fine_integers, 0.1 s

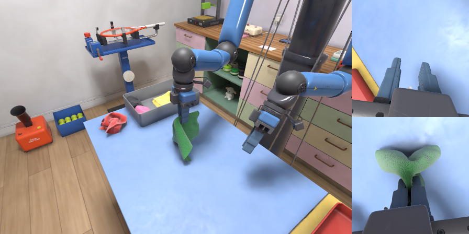R 521 -62 155, 6 7 -100, -14 -99 -8, 9. L 435 171 150, 57 0 -82, -71 -50 -49, 30. Base. Camera 850 402 607, -42 -66 -62, -83 56 -3
52081,-6210,15474,-30594,2179,-846,852,43540,17097,14960,-23773,13708,-7489,2989,0,0,0

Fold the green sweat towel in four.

51943,-6549,16143,-30462,2571,-952,522,43537,17106,14955,-23773,13706,-7488,2989,-1,-2,1
